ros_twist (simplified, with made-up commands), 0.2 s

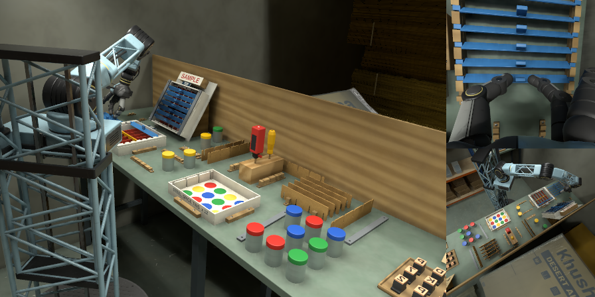R 874 192 51, -21 31 -93, 70 71 8, 30, tips 0 -28 176, 30 122 159, 0 25 178, -30 125 157. Base. Camera -1079 -597 672, 93 7 -37, 10 -99 6

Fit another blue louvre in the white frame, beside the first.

twist: {linear: {x: 0.003, y: 0.001, z: -0.020}, angular: {x: 0.00, y: 0.00, z: 0.00}}
gripper: {position: 0.030}
thumb: {thumb_x: 0.000, thumb_y: 0.000, thumb_z: 0.000}
index: {index_x: 0.000, index_y: 0.000, index_z: 0.000}
middle: {middle_x: 0.000, middle_y: 0.000, middle_z: 0.000}
ring: {ring_x: 0.000, ring_y: 0.000, ring_z: 0.000}
cmd_vel: {linear: {x: 0.000, y: 0.000}, angular: {z: 0.00}}
